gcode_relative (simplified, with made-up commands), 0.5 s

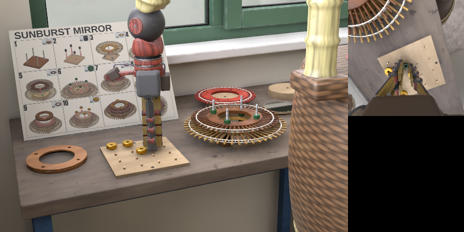R 410 363 32, 0 0 -100, -96 27 0, 15. Camera -647 569 474, 92 -23 -33, -25 -97 -3

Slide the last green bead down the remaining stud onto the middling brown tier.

G91 G1 X-0.9 Y-0.1 Z8.1 A0.0 B0.0 C0.0 S8.7
